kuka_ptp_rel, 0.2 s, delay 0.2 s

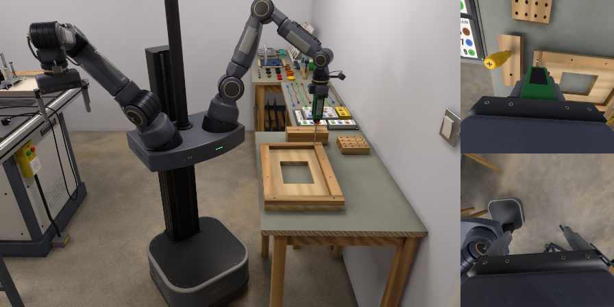R joints -30 -28 -41 91 -39 104 -20, 205 -483 401, 0 0 -100, 0 -100 0, 110. L joints 60 8 24 104 -23 58 29, 322 475 211, 0 0 -100, 82 -57 0, 42. Torso joints 587. Base. Camera 1305 -619 810, -73 47 -49, 56 83 -2

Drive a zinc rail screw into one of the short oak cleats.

R: PTP_REL {A1 0.00, A2 0.04, A3 0.08, A4 -0.05, A5 0.02, A6 0.07, A7 0.04}
L: PTP_REL {A1 -0.04, A2 0.51, A3 -0.23, A4 0.39, A5 -0.38, A6 -0.84, A7 0.26}
L: GRIP(31.9)
